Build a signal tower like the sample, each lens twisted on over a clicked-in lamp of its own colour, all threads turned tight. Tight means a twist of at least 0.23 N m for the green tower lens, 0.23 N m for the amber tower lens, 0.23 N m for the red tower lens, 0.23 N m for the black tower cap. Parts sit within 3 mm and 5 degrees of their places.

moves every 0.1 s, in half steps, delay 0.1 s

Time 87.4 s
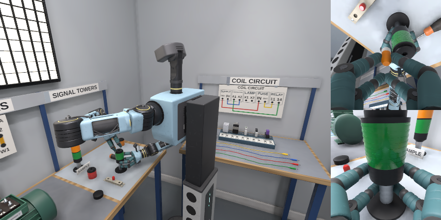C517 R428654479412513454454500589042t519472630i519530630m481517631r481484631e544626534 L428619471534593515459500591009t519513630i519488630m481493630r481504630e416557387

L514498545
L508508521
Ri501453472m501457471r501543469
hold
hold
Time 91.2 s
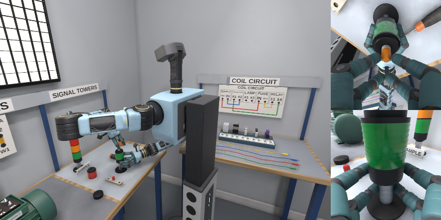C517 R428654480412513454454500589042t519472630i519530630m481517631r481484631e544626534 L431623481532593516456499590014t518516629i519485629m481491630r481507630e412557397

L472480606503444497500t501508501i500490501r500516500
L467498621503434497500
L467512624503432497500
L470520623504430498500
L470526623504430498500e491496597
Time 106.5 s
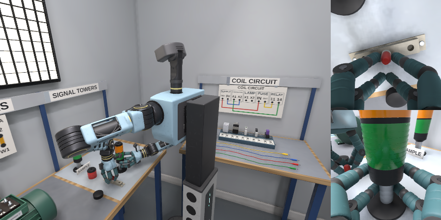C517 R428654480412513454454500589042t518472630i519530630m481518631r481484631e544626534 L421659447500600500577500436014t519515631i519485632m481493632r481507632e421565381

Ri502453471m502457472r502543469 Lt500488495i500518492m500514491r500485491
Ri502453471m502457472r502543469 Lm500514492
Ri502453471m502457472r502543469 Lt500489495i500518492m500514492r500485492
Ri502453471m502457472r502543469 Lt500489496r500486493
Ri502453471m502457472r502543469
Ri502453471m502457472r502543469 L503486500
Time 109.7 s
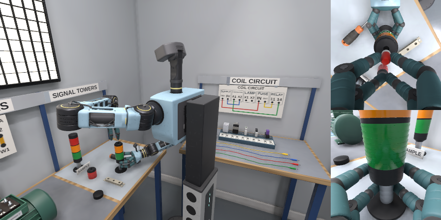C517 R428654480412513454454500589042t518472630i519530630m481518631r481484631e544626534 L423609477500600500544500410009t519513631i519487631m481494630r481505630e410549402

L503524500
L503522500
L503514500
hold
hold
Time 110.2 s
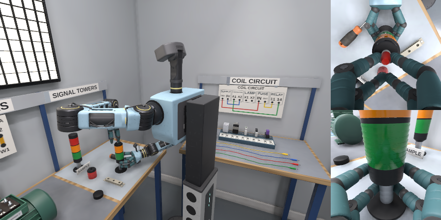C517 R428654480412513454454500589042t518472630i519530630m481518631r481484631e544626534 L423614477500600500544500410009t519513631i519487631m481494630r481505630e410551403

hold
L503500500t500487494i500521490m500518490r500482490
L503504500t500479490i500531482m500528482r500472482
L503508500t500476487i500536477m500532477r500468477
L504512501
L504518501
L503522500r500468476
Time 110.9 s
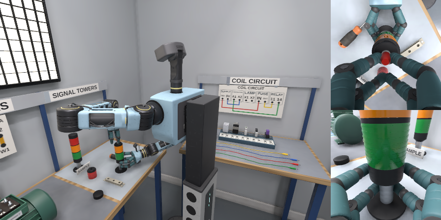C517 R428654480412513454454500589042t518472630i519530630m481518631r481484631e544625534 L423615477500600500544500410008t519512630i519488631m481495630r481505630e410551403

L503526500
L503528500
hold
L503526500
hold
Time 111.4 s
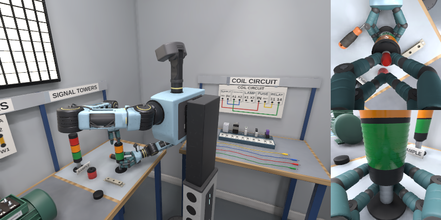C517 R428654480412513454454500589042t518472630i519530630m481518631r481484631e544625534 L423616477501600501544501410007t519512630i519488630m481495630r481505630e410552402

hold
L503510500499500501500
L503500500t500482492i500527485m500525484r500475484
L503496500499500501500t500494498i500510497m500509496r500491496
L504496501499500501500t500501500i500499500m500499500r500501500
L504496501t500503500i500497500m500497500r500503500
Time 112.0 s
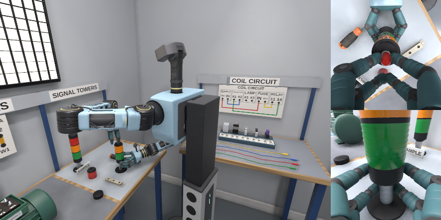C517 R428654480412513454454500589042t518472630i519530630m481518631r481484631e544626534 L423615477502600501544501410009t519513630i519487631m481494630r481506630e410552402

L504492501t500499499i500500499m500500499r500500499
L503474500t500501499i500499499m500499499r500501499
L499458499500498500500t500509500i500492500m500487500r500513500
L474472490500490500500t500522501i500479500m500477501r500524501
L446504479499480501500t500519501i500483501m500478501
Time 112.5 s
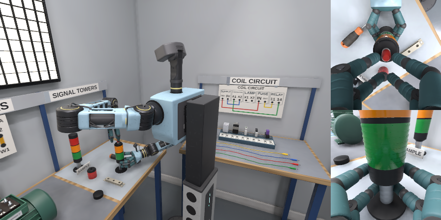C517 R428654480412513454454500589042t518472630i519530630m481518631r481484631e544626534 L423611477501600501544501410021t519519630i519482630m481487630r481513630e410551401

L426542471499470501500t500509500i500490500
L419566468499466501500t500501500i500497500m500493500r500507500
L419580468499464501500t500498500
L419586468499464501500e505520488
L419588468497464503500m500499500
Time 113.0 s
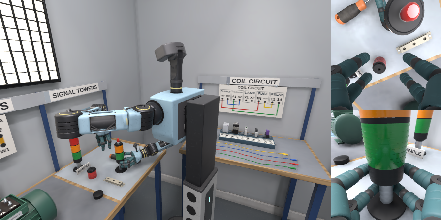C517 R428654480412513454454500589042t518472630i519530630m481518631r481484631e544625534 L407621471501600501563500422048t519532631i519468631m481469631r481531631e412555396

L420586469499464504500
L426580471499466504500
L436574475500468503500
L455564481500478503500
L472552489500486503500
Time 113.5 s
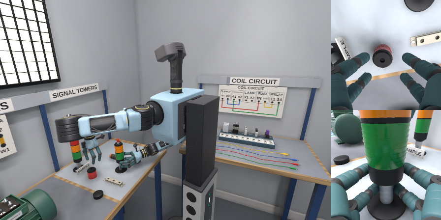C517 R428654480412513454454500589042t518472630i519530630m481518631r481484631e544626534 L391638465501600500580499440047t519532631i519468631m481468631r481532631e412559396

L488534495
hold
L503504500500498500500
hold
hold
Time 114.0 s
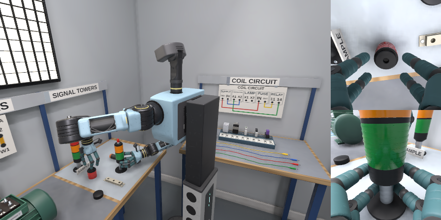C517 R428654480412513454454500589042t518472630i519530630m481518631r481484631e544626534 L388644464500600500583500444047t519532631i519468631m481468631r481532631e412561397

hold
L501514499
L500530497
L500546497
L501550499
L503548500
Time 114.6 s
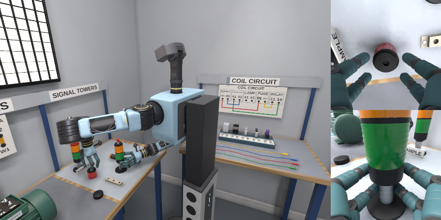C517 R428654480412513454454500589042t518472630i519530630m481518631r481484631e544626534 L388649464500600500583499444047t519532631i519468631m481468631r481532631e411563398

L501542499t500495500i500505500m500505500r500495500
L503530500
Lm500505500r500495500
L503506500t500496500i500505500m500505500r500495500
L503502500t500496500i500505500m500505500r500495500
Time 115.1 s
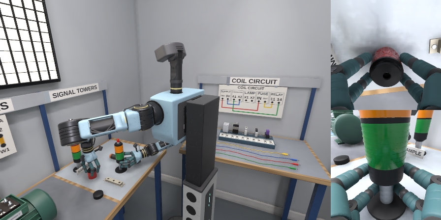C517 R428654480412513454454500589042t518472630i519530630m481518631r481484631e544626534 L388657464500600500583500444039t519528631i519472631m481472631r481528631e410565400

Lt500496500m500505500r500495500
Lt500501500i500500501m500501500r500499500
Lt500489496i500518494m500519493r500480493
Lt500476491i500536483m500537483r500463482
Lt500468485i500546471m500547471r500453470
hold
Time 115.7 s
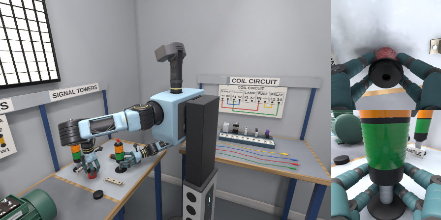C517 R428654480412513454454500589042t518472630i519530630m481518631r481484631e544626534 L388657464500600500583500444029t519523630i519477630m481477631r481523631e410566400

L504484501500498500500t499471486m500544472
L507458504500492500500
L516424512500478500500t499474488i500541475m500542475r500457474
L528396523500458500500t499479492i500534483m500535483r500464482e503464484
L540380533500440500500t499477490i500537480m500537480r500462479e500462492
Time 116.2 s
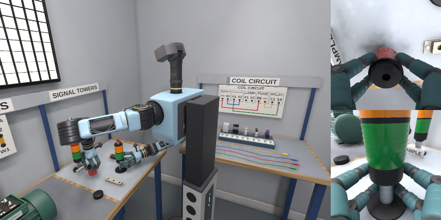C517 R428654480412513454454500589042t518472630i519530630m481518631r481484631e544626534 L389650465500600500587500450028t519522629i519478630m481477631r481523631e411564399

L546372539500432500500t499474488i500541476m500541476r500458475e500460500
L550372540500428500500t499471486i500544471m500544471r500455471
L553372542500428500500
L560376541499428499500
L567380539499428499500i500544472
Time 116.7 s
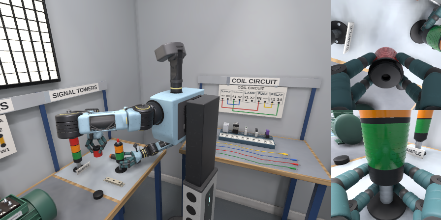C517 R428654480412513454454500589042t518472630i519530630m481518631r481484631e544625534 L399623473500600500600500498028t519522629i519478630m481478630r481523631e411556398

L580386534499428499500
L594396527499428499500e497456524
L604416518499430499500
L610440512499436499500
L595476507499448499500
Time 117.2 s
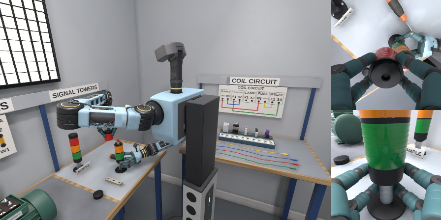C517 R428654480412513454454500589042t518472630i519530630m481518631r481484631e544626534 L416601479499600500588501548028t519522629i519478630m481478630r481523631e410548402

L568514505501464499500
Rt501532487i499453471m499457473r499543469 L540542501500478497500
L520556499
L508546500
L506528500
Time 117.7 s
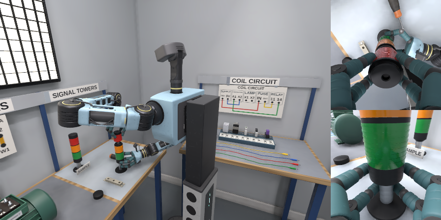C517 R428654480412513454454500589042t519472630i519530630m481518631r481484631e544626534 L427606479500600500576500565028t519522629i519478630m481478630r481523631e410547406

hold
L503502500
hold
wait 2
L501506501
L503512503497500500500
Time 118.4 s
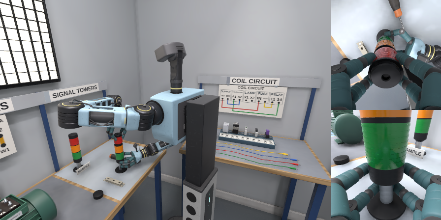C517 R428654480412513454454500589042t519472630i519530630m481518631r481484631e544626534 L427609479501600500576500565028t519522629i519478630m481478630r481523631e409549406

L504518501
L504516501499504499500
L503512500500522500500
L503506500500546500500e499500499
L503504500500570500500
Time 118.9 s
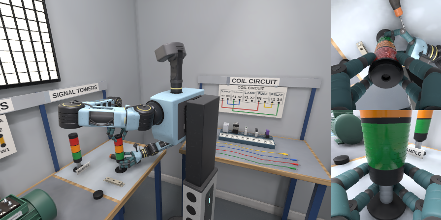C517 R428654480412513454454500589042t519472630i519530630m481518631r481484631e544626534 L427611480501600499578500563028t519522629i519478630m481478630r481523631e409550407

L503504500500588500500
L503504500500598500500
L503504500501602499500e501498501
L504504501501604499500
L504504501500602500500
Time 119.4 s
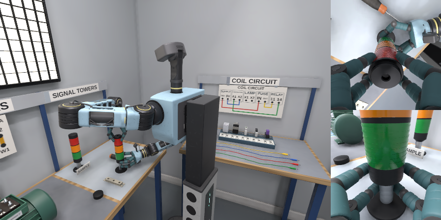C517 R428654480412513454454500589042t519472630i519530630m481518631r481484631e544626534 L427612480499600499600501508028t519522629i519478630m481478630r481523631e409550407

L503504500500594500500t499472487i501544471m501544472r501455471
L503504500500584500500
L503504500500572500500
L503502500500562500500
L503502500500550500500
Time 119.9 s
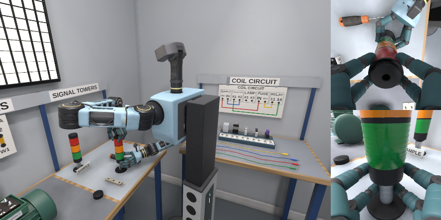C517 R428654480412513454454500589042t519472630i519530630m481518631r481484631e544626534 L428612480499600499583501445028t519522629i519478630m481478630r481523631e409550407

L501502501500542500500
L501502501500534500500
L503502500500528500500i501544471m501544472r501455471
L503502500500524500500i501544471m501544472r501455471
L503502500500520500500i501544471m501544472r501455471
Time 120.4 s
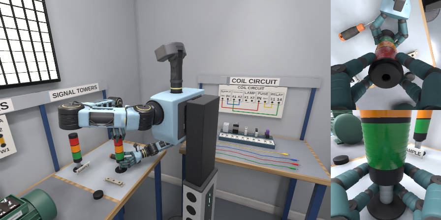C517 R428654480412513455454500589042t519472630i519530630m481518631r481484631e544626534 L427612480499600499564500423028t519522629i519478630m481478630r481523631e409551407

L503502500500514500500i501544471m501544472r501455471
Li501544471m501544472r501455471
Li501544471m501544472r501455471
Li501544471m501544472r501455471
Li501544471m501544472r501455471
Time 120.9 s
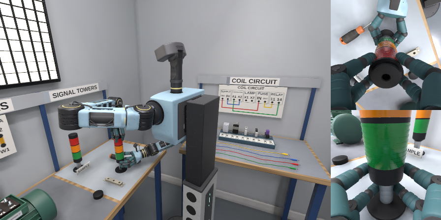C517 R428654480411513455455500589042t519472630i519530629m481517631r481484631e545626533 L427612480499600500558501419028t520522629i519478630m481478630r481523631e409551406

Li501544471m502544472r502455471
Lt499485495i501526489m501525489r501474489
L503500500500502500500t500499500i500499500m500500499r500501500
L503498500500500500500t500502500i500498500m500498500r500502500
L503496500t500504500i500496500m500496500r500504500
L503484500t500501500i500499500m500499500r500501500
L503460500t500503500i500498500m500498500r500502500e503482497
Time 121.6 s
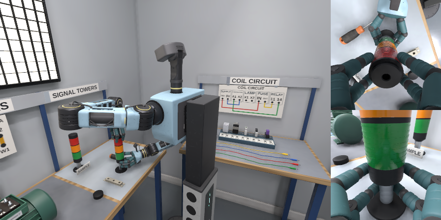C517 R428654480412513455454500589042t519472630i519530630m481517631r481484631e544626533 L427612480499600500559500419034t520524630i519474631m481475630r481527631e409551406

L491440489500500500500t499506501i500495500m500494500r500505500e508478485
L470430473500496500500t499508501m500493500e513482461
L446446452500492500500t499505501e521496441
L425476433500488500500m500498500e528510423
L419510419500486500500
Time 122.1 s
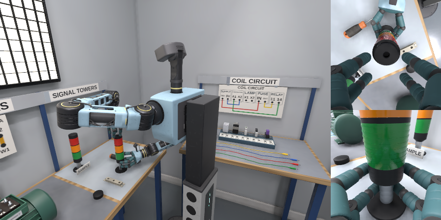C517 R428654480412513454454500589042t519472630i519530630m481517631r481484631e544626534 L423601476499600500560501420046t519532631i519470631m481469630r481531631e411548401

L423536412500484500500
L437556409497484500500i500499500
L454572408497482500500
L475586408497484500500
L492594413499484501500
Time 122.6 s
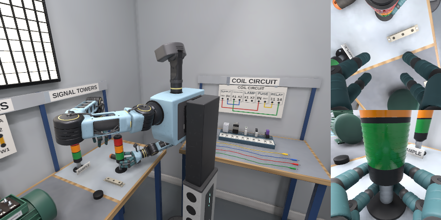C517 R428654480412513454454500589042t519472630i519530630m481517631r481484631e544626534 L408608458500600500568500427047t519532631i519469631m481468630r481532631e420555383

L507598415499484501500
L515600420500484500500
L521600422500484500500
L523602424500484500500
L523596429500484500500
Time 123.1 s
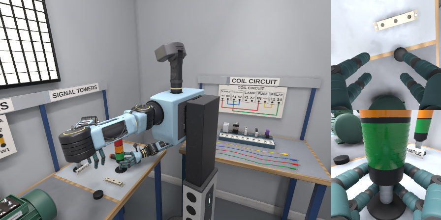C517 R428654480412513454454500589042t519472630i519530630m481517631r481484631e544626534 L408629440500600500577500436047t519532631i519468631m481468630r481532631e433561369

L521586438500486500500e544506472
L519572452500490500500e529506483
L512560468499494501500
L509544481499496501500
hold
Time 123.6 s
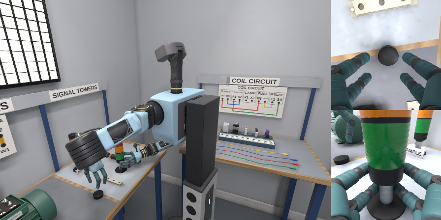C517 R428654480412513454454500589042t519472630i519530630m481517631r481484631e544626534 L411647428500600500582500443047t519532631i519468631m481468630r481532631e441563364

hold
L503500500
hold
hold
L500524497
L498548496
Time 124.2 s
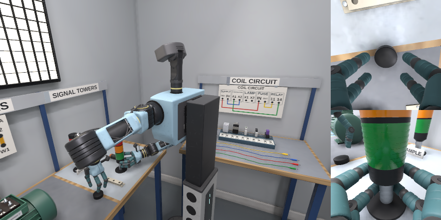C517 R428654480412513454454500589042t519472630i519530630m481517631r481484631e544626534 L412650427500600500583500444048t519532631i519468631m481468630r481532631e440563364

L498564496
L499560499t500495500i500505500m500504500r500495500
L501542499
L503522500t500495500
L503508500t500495500i500504500m500504500r500495500
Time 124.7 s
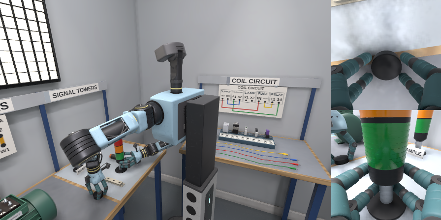C517 R428654480412513454454500589042t519472630i519530630m481517631r481484631e544626534 L411662426500600500583500444040t519528631i519472631m481471631r481529631e434563368

L501504501t500495500i500504500m500504500r500495500
Lt500495500i500504500
Lt499500500i500500501m500499500r500499500
Lt500488496i500519494m500518495r500482494
L503500500t500477490i500536483m500536484r500464483
Lt500468484i500546471m500547472r500455472
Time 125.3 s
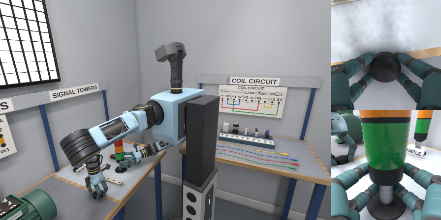C517 R428654480412513454454500589042t519472630i519530630m481517631r481484631e544626534 L411663426500600500583500444032t519523631i519475631m481474630r481524631e434563368

Lt499470485m500545473
L503486503500498500500t499472486i500544473
L502462507500494500500i500543473
L500432521500484500500r500456472
L498408541500468500500
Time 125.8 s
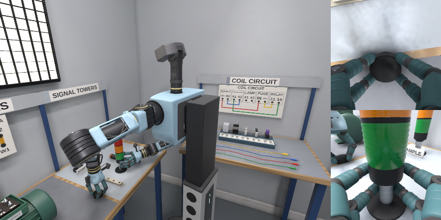C517 R428654480412513454454500589042t519472630i519530630m481517631r481484631e544626534 L411661427500600500583500445026t520520629i519478630m481477630r481522630e435563368

L496394561500454500500
L494390573500448500500
L494390578500446500500
L493390580500444500500
L497390581500444500500
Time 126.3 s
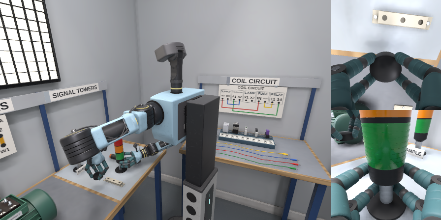C517 R428654480412513454454500589042t519472630i519530630m481517631r481484631e544626534 L409640438500600500596500472026t520520629i519478630m481477630r481522630e433562369

L499390582500444500500
L503392583500444500500
L505392585501444499500
L510394587501444499500e446462575
L520396588501444499500e451452579
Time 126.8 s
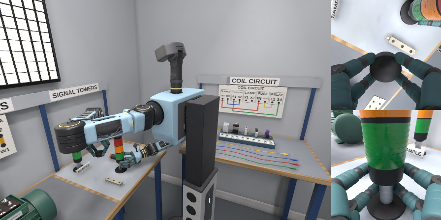C517 R428654480412513454454500589042t519472630i519530630m481517631r481484631e544626534 L409617455499600500599501513026t520520629i519478630m481477630r481522630e421558380

L537408587500446500500
L561426584500446500500
L578452575500448500500
L587476562500452500500t498473488r501456472
L577502542500462500500
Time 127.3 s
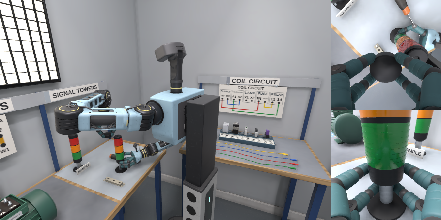C517 R428654480412513454454500589042t519472630i519530630m481517631r481484631e544626534 L417599473500600500586500550026t520520629i519478630m481477630r481522630e412549397

L554522527501476499500
L532528512501488499500
L514520505501494499500
hold
hold
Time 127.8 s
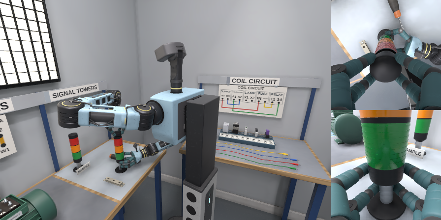C517 R428654480412513454454500589042t519472630i519530630m481517631r481484631e544626534 L427602479500600500576500565026t520520629i519478630m481477630r481522630e410548405

hold
Li501543472m501544472r501456472
hold
L500506500
L499512501
L499518501
L501516501501504501500
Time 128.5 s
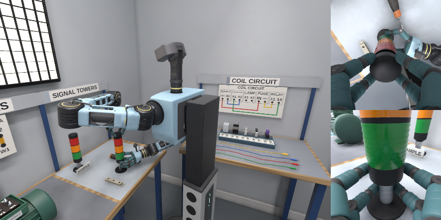C517 R428654480412513454454500589042t519472630i519530630m481517631r481484631e544626534 L427603479500600500576500566026t520520629i519478630m481477630r481522630e409548405

L503512500501522501500
L503506500500546500500
L504506501500570500500e500500500
L503506503500588500500
L504506501500598500500
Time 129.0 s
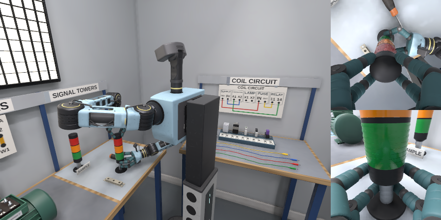C517 R428654480412513454454500589042t519472630i519530630m481517631r481484631e544626534 L427605479500600500588500548026t520520629i519478630m481477630r481522630e409549405

L503506500500602500500t498474488i501543472m501544472r501456472
L503506500500604500500i501543472m501544472r501456472
L503504500500602500500i501543472m501544472r501456472e500500497
L503504500500594500500i501543472m501544472r501456472
L503504500500584500500i501543472m501544472r501456472
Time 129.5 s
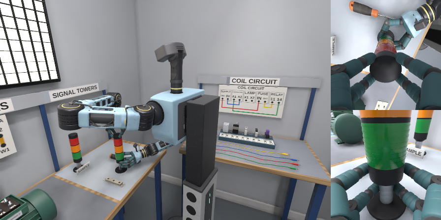C517 R428654480412513454454500589042t519472630i519530630m481517631r481484631e544626534 L427605479500600500598500478026t520520629i519478630m481477630r481523630e409550406

L503504500501572499500i501543472m501544472r501456472
L503504500501562499500i501543472m501544472r501456472
L503504500500550500500i501543472m501544472r501456472
L503504500500542500500i501543472m501544472r501456472
L503504500500534500500i502543472m502544472r502456472
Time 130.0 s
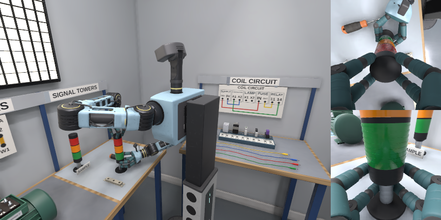C517 R428654480412513454454500589042t519472630i519530630m481517631r481484631e544626534 L427605479500600500574500433026t520520629i519478630m481477630r481523630e409550405

L503504500500528500500i502543472m502544472r502456472
L503504500500524500500i502543472m502544472r502456472
L503504500500520500500i502543472m502544472r502456472
Li502543472m502544472r502456471
L503504500500510500500i502543472m502543472r502456471
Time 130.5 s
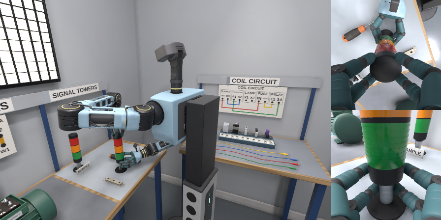C517 R428654480412513455454500589042t519472630i519530630m481517631r481484631e544626534 L427605479500600500560500420026t520520629i519478630m481477630r481523630e409551405

Li502543472m502543472r502456471
Li502543472m502543472r502456471
Li502543472m502543472r502456471
Li502543472m502543472r502456471
L503502500500504500500t499486496i501525490m501525490r501474490
L503500500500502500500t500499500i500499500m500499500r500500501
L501498501500500500500t500502500i500498500m500498500r500502500
